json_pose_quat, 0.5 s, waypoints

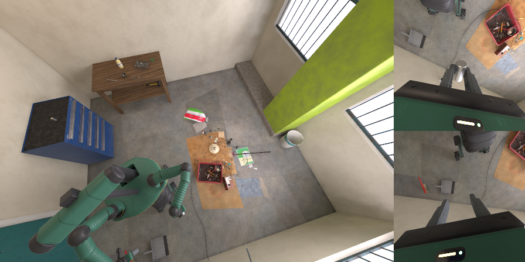R 415 -237 1082, 9 0 -100, 0 100 0, 55. L 414 228 1063, 21 -2 -98, 9 100 0, 26. Base. Camera 330 475 2402, -31 23 -92, 61 79 -1
{"right": {"position": [0.415, -0.237, 1.082], "rotation": [0.044, 0.000, 0.999, 0.000], "gripper": 0.055}, "left": {"position": [0.414, 0.228, 1.063], "rotation": [0.105, 0.044, 0.994, -0.003], "gripper": 0.026}, "base": [0.000, 0.000, 0.000]}

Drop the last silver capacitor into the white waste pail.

{"left": {"gripper": 0.000}, "base": [0.158, 0.025, 0.178]}
